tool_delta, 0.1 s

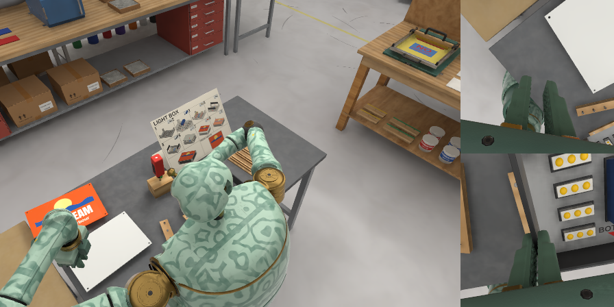R -78 1183 783, 1 100 0, 71 -1 71, 4. L -407 993 449, 0 100 -1, 7 1 100, 15. Base. Camera 1305, 4 73 68, 100 -5 0

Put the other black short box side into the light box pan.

R501499507501500501496 L500500500 B500500500
